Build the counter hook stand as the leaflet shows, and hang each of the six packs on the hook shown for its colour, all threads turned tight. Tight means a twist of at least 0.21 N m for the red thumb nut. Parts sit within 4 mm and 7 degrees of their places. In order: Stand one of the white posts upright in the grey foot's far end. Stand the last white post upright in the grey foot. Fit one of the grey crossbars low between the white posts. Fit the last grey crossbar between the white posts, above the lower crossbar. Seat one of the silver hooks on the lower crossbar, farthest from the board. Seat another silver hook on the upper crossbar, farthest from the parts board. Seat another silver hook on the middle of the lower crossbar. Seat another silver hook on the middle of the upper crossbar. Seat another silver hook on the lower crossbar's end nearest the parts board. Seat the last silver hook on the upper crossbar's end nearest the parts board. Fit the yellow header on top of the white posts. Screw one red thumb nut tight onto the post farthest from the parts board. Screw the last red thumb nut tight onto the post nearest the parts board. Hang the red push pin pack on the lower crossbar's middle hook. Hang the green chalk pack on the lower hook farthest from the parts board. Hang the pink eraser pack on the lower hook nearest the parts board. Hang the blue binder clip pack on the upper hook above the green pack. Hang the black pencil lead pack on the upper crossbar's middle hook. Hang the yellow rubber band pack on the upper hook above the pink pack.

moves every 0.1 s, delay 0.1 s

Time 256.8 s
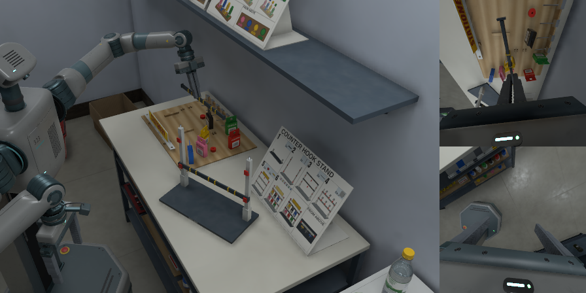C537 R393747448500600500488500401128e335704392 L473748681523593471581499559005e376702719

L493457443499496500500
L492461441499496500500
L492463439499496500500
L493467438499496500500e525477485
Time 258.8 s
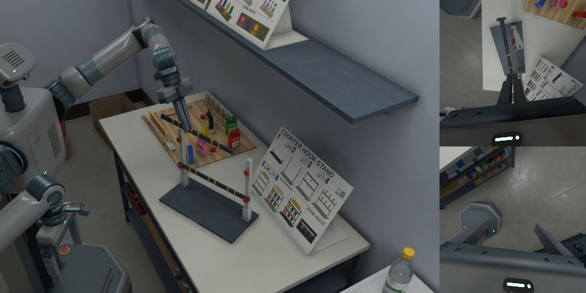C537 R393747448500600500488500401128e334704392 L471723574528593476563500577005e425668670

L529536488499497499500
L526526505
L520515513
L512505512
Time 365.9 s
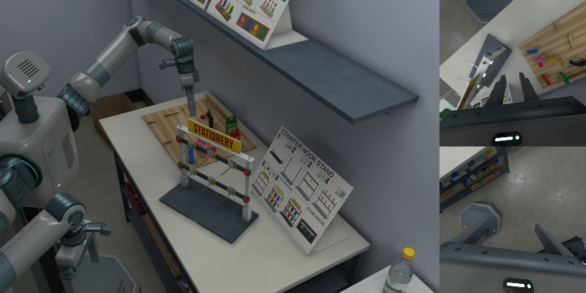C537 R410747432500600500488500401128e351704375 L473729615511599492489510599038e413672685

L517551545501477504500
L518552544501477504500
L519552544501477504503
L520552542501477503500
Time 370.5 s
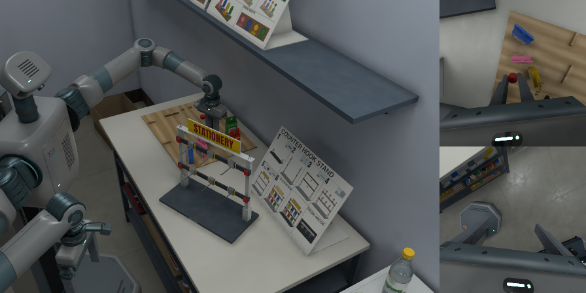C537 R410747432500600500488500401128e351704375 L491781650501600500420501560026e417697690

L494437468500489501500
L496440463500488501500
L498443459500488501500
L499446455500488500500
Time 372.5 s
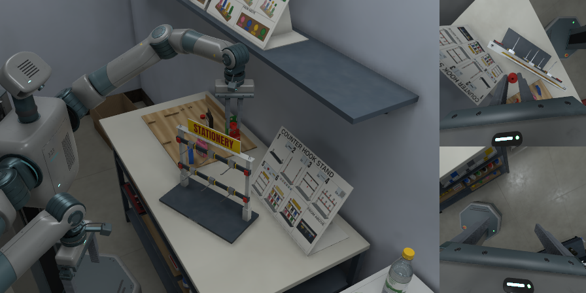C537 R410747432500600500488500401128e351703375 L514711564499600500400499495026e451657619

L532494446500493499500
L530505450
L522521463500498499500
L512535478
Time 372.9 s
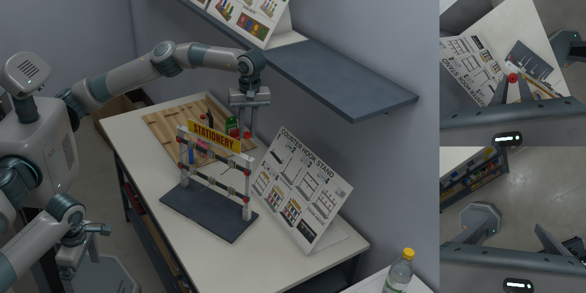C537 R410747431500600500488500401128e352703375 L524712546499600500401499489026e455663592

L504538493
L499532500
L498520502
L498510501
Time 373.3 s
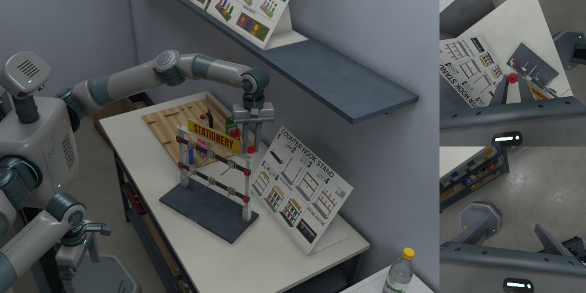C537 R410747432500600500488500401128e352703375 L525722544500600501401500488026e457667593

hold
hold
hold
hold
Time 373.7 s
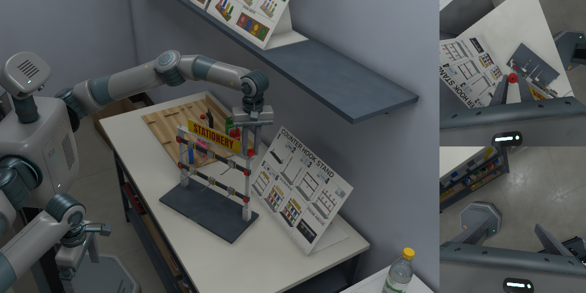C537 R410747431500600500488500401128e351703375 L525724544500600501401500488026e457668594

L498501502
L498502502
L497503503
L498503503
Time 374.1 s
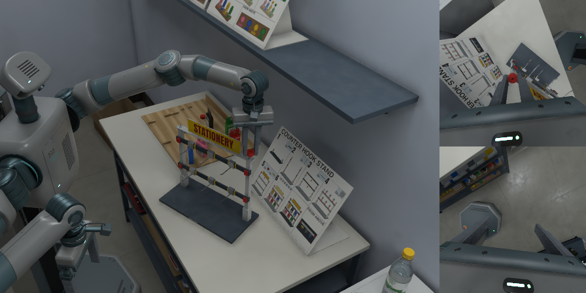C537 R410747432500600500488500401128e351703375 L525724544500600500401500488026e457668595

L498504503
L498506502
L498507502
L498506501
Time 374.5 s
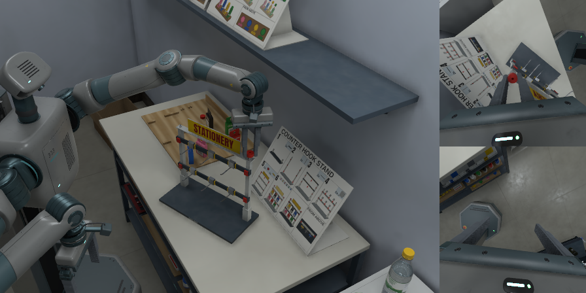C537 R410747432500600500488500401128e351703375 L525727545500600501401500488026e458669596

L499505501499500499500
L499505501
hold
hold
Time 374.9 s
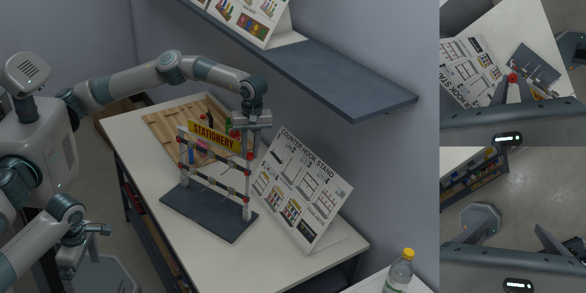C537 R410747432500600500488500401128e351703375 L525728545500600500401500488026e458669598

hold
L500502501500522500500
L499502501500545500500
L499502502500563500500e502506498
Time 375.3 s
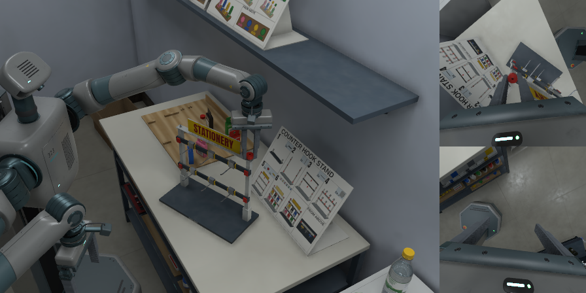C537 R410747432500600500488500401128e352703375 L525728545500600500400500508026e458670597

L499502502500569500500
L499502502500572500500
L499502501500572500500
L499502501500572500500
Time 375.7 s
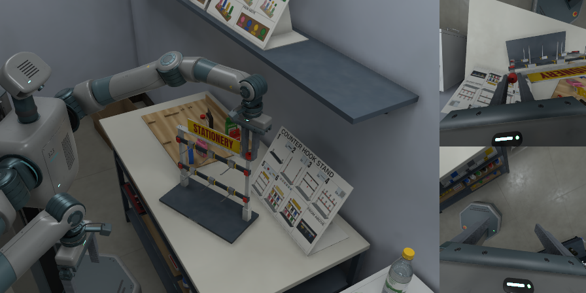C537 R410747432500600500488500401128e352704375 L525728545500600500436500577026e459671598

L499502501500572500500
L499502502500572500500
L499502502500572500500
L499502502499572500500
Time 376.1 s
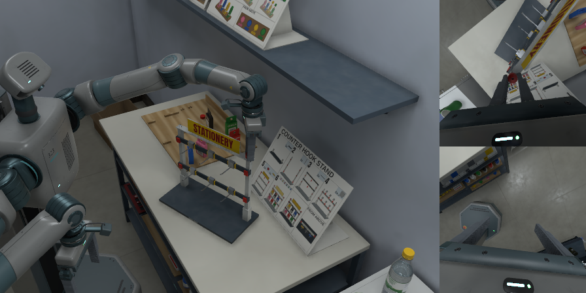C537 R410747432500600500488500401128e352704375 L525728545500600500502500600026e459673598

L499501501500573500500
L499501501500573500500
L499501501500572500500
L499501501500572500500
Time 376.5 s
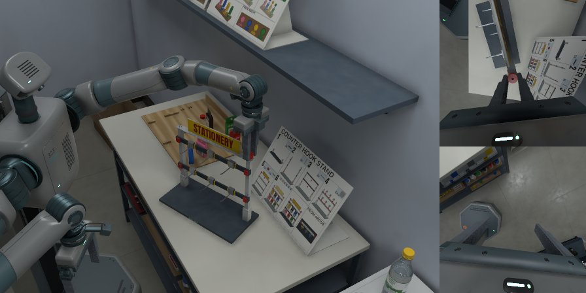C537 R410747432500600500488500401128e352704375 L525728545500600500575500567026e460675599

L499501502500572500500
L499501502500572500500
L499501502500572500500
L499501502500572500500
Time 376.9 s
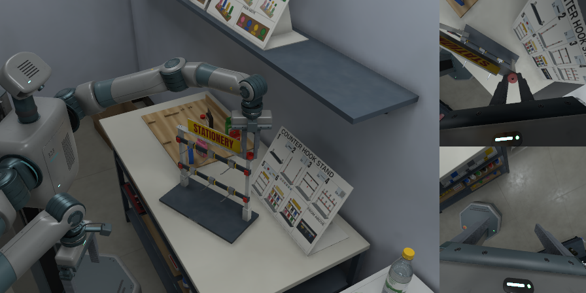C537 R410747432500600500488500401128e352704375 L525728545500600500600500491026e461677599

L499501502500572500500e501503497
L499501502500572500500
L499501502500572500500
L499501502500572500500
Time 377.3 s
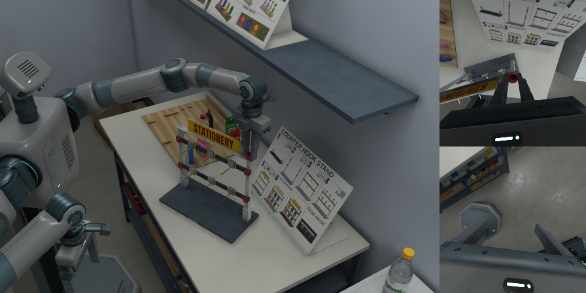C537 R410747432500600500488500401128e352704375 L525728545500600500562500421026e461678599

L499501502500573500500
L499501502500573500500
L499501501500569500500
L499501501500549500500
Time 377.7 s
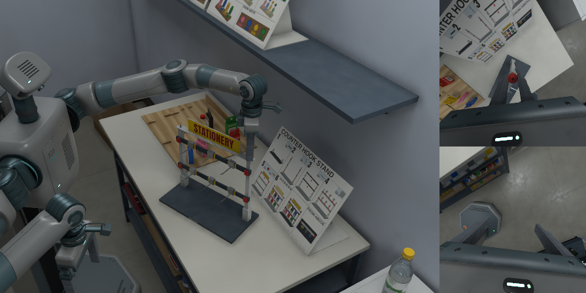C537 R410747432500600500488500401128e352704375 L525728545500600500475500403026e461679599

L499501501500527500500
hold
hold
hold
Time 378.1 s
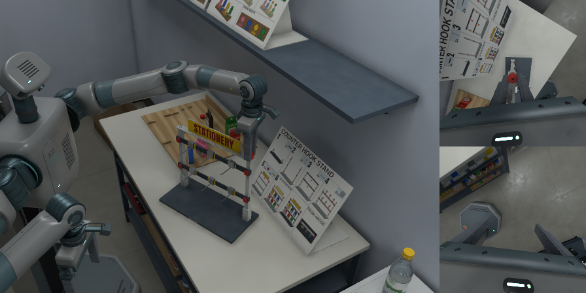C537 R410747432500600500488500401128e352704375 L525728545500600500454500411026e461680599

hold
L499501501500501500510
L499501501500501500508
hold
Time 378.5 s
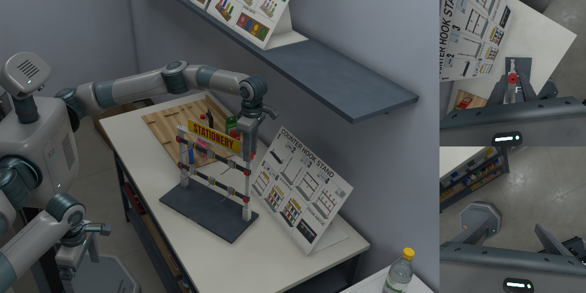C537 R410747432500600500488500401128e352704375 L525729545500600500453500412034e462680599

hold
L498498502500488500500
L498498502500466500500
L499499502500446500500
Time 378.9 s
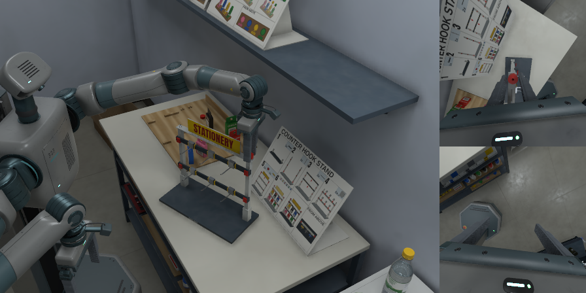C537 R410747432500600500488500401128e352704375 L525729545500600500459500409034e462680599

L499499501500435500500
L499499501500432500500
L498499501500431500500
L498499501500430499500
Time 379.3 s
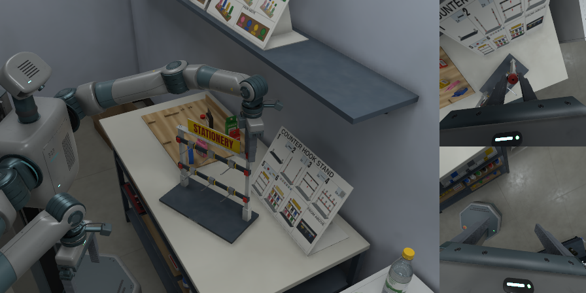C537 R410747432500600500488500401128e352704375 L525728545500600500529500404034e461679599

L499499501500430499500e498495498
L499499502500429500500
L499499502499429500500
L499499501499430500500
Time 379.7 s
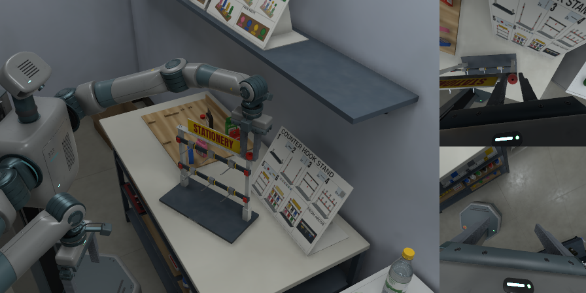C537 R410747432500600500488500401128e351703375 L525728545500600500589500455034e461677599

L499499501500430500500
L499499501500430500500
L498499501500430500500
L498499501500430499500
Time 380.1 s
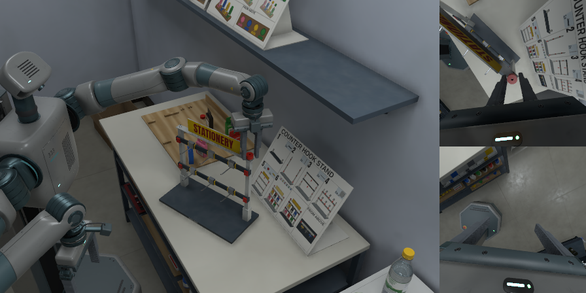C537 R410747432500600500488500401128e351703375 L525728545500600500595500533034e461676598

L498499502500430499500
L499499502500429500500
L499499502500429500500e497495495
L499499501500430500500
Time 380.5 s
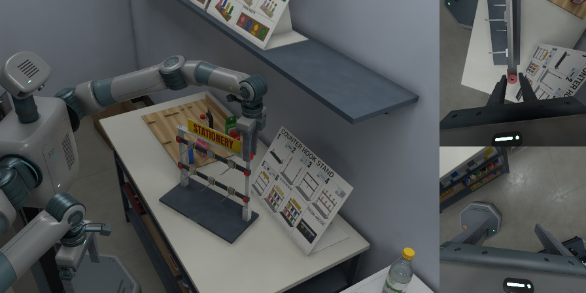C537 R410747432500600500488500401128e351703375 L525728545500600500542500591034e460675599

L499499501500430499500
L498499501500430500500
L498499501500430500500
L499499501500430500500
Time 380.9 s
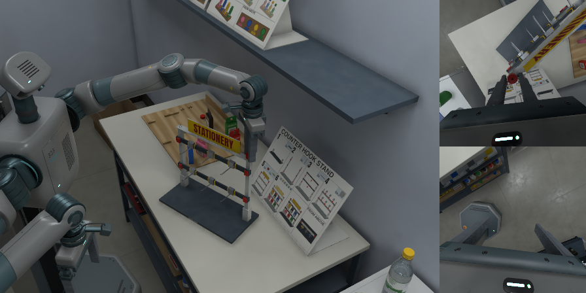C537 R410747432500600500488500401128e351703375 L525728545500600500454500589034e459672598

L499499501500430500500
L498499501500430500500
L498499502500429500500
L498499502500441500500
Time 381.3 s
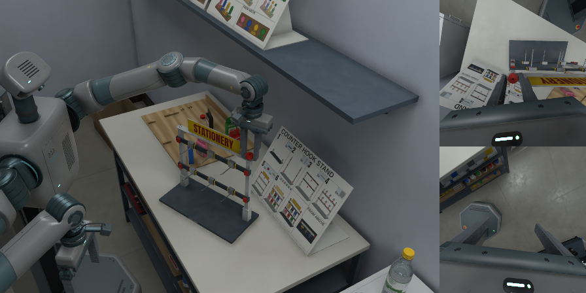C537 R410747432500600500488500401128e351703375 L525728545500600500404500529034e458671598

L499499502500463499500
hold
hold
L499499501500499500480
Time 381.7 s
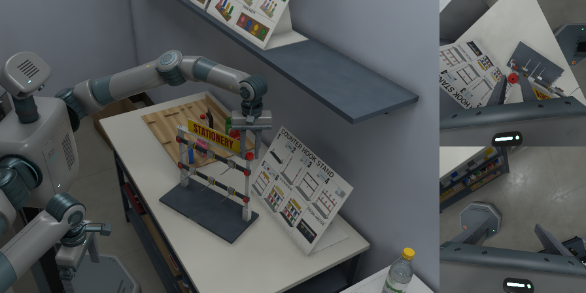C537 R410747432500600500488500401128e351703375 L525728545500600500400500497034e458670598

hold
L498500501
hold
L498500502500512500500
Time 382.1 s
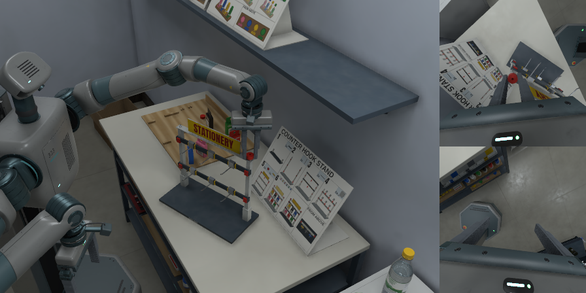C537 R410747432500600500488500401128e351703375 L525728545500600500400500497027e458670598

L499500502500534500500e501503496
L499500502500554501500
L499500501500565500500
L498500501500569500500
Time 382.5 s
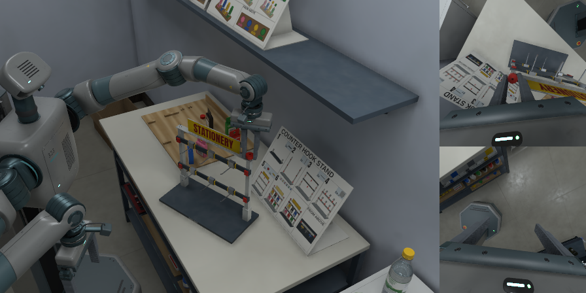C537 R410747432500600500488500401128e352704375 L525728545500600500407500536027e458670598

L498500501500570500500
L499500502500571500500
L499500502500571500500
L499500502500571500500
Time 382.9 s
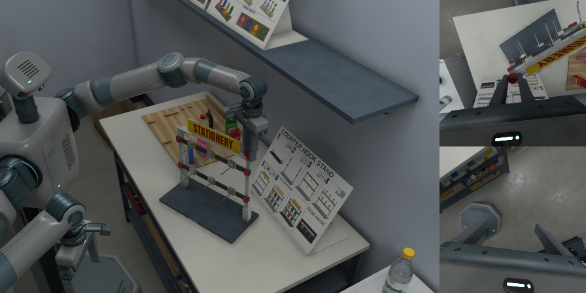C537 R410747432500600500488500401128e352704375 L525728545500600500461500592027e459672599

L499500501500571500500
L499500501500571500500
L498500501500571500500
L498500502500571500500
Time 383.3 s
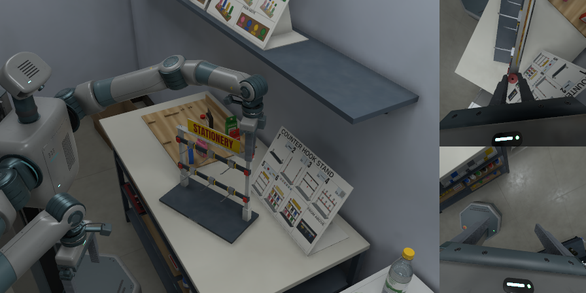C537 R410747432500600500488500401128e352704375 L525728545500600500549500587027e460675599

L499500502500571499500
L499500502500571500500
L499500502500571500500
L499500501500572499500
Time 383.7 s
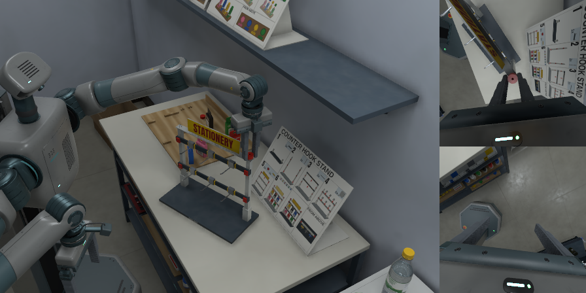C537 R410747432500600500488500401128e352704375 L525728545500600500597500525027e461677599

L499500501500572499500e501502497
L499500502500571499500
L499500501500571500500
L499500501500571500500
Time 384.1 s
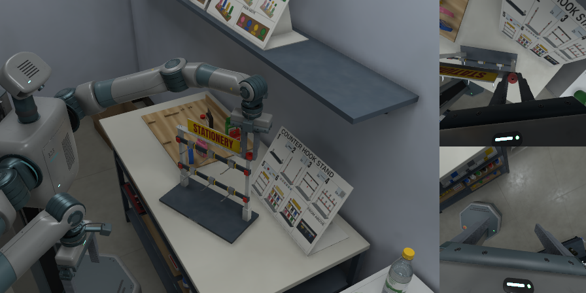C537 R410747432500600500488500401128e352704375 L525728545500600500589500455027e461677599

L499500501500571500500
L499500501500571500500
L499500502499571500500
L499500502499571500500
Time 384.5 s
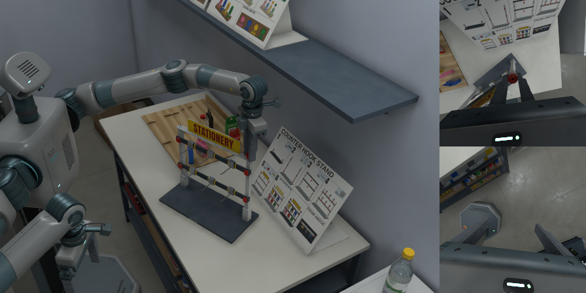C537 R410747432500600500488500401128e352704375 L525729545500600500529501404027e461678599

L499500501499571500500
L499500501500559500500
L499500501500538500500
hold
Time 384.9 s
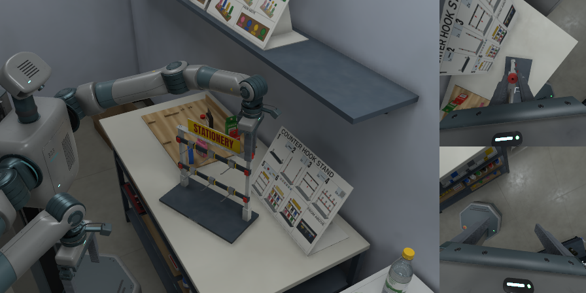C537 R410747432500600500488500401128e352704375 L525729545500600500456500410027e462680599

hold
hold
hold
L499500501499500500510
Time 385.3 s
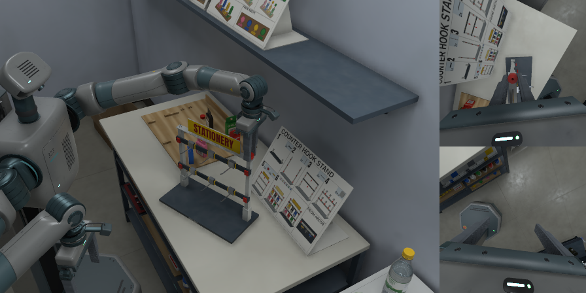C537 R410747432500600500488500401128e352704375 L525729545500600500448500415027e462680599

L498500501499500500507
hold
hold
L499498501500496500500
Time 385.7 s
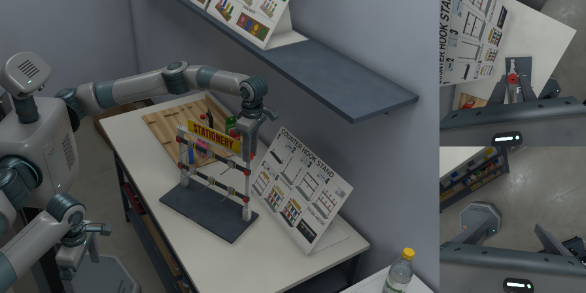C537 R410747432500600500488500401128e352704375 L525729545500600500448500415034e462680600

L499498501500477500500
L499499501500455500500
L499499502500439500500
L499499502500432500500
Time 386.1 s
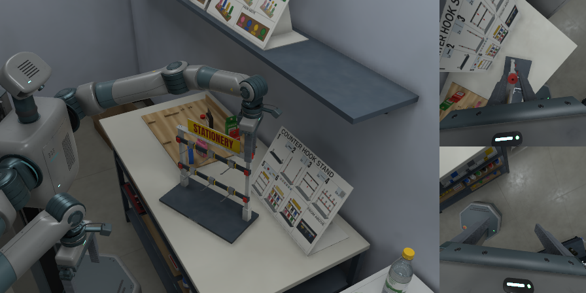C537 R410747432500600500488500401128e351704375 L525729545500600500485500401034e462680599

L498499502500429500500
L498499501500428500500e499495495
L498499501500428500500
L499499501500428500500
